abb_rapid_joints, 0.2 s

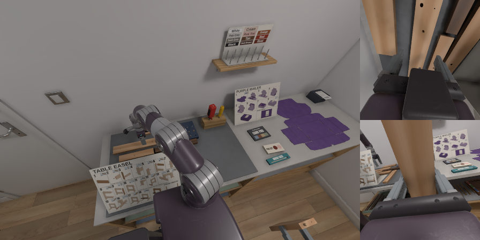R joints 8 70 49 46 -98 -92 -165, 431 -16 180, 0 100 0, 100 0 -1, 70. L joints 114 70 20 48 0 41 -114, -151 658 101, -1 0 -100, 0 -100 0, 81. Torso joints 861. Base. Head 75 50. Camera -39 77 933, 17 62 -76, 97 -26 0
T_ROB_R: MoveAbsJ [7.9,70.0,48.9,46.0,-97.7,-92.4,-164.6], vmax, fine, tool0;
T_ROB_R: g_MoveTo 69.7;
T_ROB_L: MoveAbsJ [114.2,69.7,20.3,48.4,-0.5,41.4,-113.8], vmax, fine, tool0;
T_ROB_L: g_MoveTo 81.3;
Set_torso [861.0];
Set_base [0.0,0.0,0.0];
Set_head [75.0,49.8];

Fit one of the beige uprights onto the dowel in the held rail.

T_ROB_R: MoveAbsJ [7.8,70.0,49.0,46.1,-97.7,-92.5,-164.6], vmax, fine, tool0;
T_ROB_R: g_MoveTo 59.5;
T_ROB_L: MoveAbsJ [114.2,72.4,19.6,46.4,-0.5,41.4,-113.7], vmax, fine, tool0;
Set_base [-0.1,0.1,0.0];
Set_head [74.9,49.8];
